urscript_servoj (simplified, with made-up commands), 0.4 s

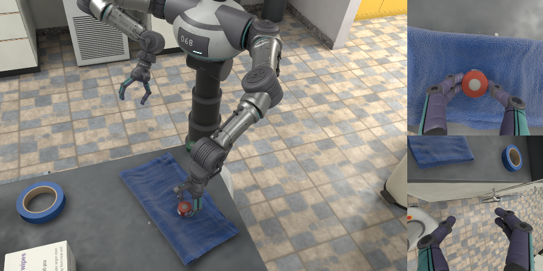R joints 110 26 70 127 -117 -78 142, 337 -57 132, 58 -1 -82, 66 -58 47, 52, tips 0 -32 96, 8 31 97, -8 32 97. L joints 94 31 56 49 -62 -50 80, 502 248 42, 32 -12 -94, -35 -94 0, 27, tips 0 19 95, 8 -19 96, -8 -19 96. Torso joints 390. Camera 912 513 792, -61 -34 -71, -54 84 6
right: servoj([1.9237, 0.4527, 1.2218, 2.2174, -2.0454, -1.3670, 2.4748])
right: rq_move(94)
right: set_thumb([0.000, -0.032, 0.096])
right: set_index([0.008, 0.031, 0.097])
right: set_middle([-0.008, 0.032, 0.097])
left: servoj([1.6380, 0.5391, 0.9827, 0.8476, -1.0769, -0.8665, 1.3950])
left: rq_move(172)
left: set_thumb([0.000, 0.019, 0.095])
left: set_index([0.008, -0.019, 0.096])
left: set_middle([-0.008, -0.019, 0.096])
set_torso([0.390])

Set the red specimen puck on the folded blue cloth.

right: rq_move(95)
right: set_index([0.008, 0.032, 0.097])
left: servoj([1.5888, 0.5163, 0.9857, 0.7975, -1.0635, -0.8404, 1.3686])
left: rq_move(216)
left: set_thumb([0.000, 0.004, 0.090])
left: set_index([0.008, -0.005, 0.093])
left: set_middle([-0.008, -0.005, 0.092])
